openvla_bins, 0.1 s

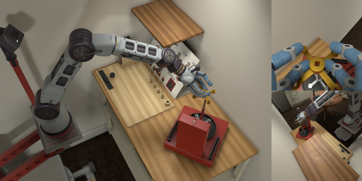R 332 -2 1359, 79 57 23, -36 72 -59, 43, tips 18 -30 146, 18 30 147, -18 20 150, -18 -19 150. Base. Camera 1421, -5 -64 -77

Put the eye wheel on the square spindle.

130 131 128 128 128 128 89 128 128 128 128 128 128 128 128 128 128 128 128 128 128 128
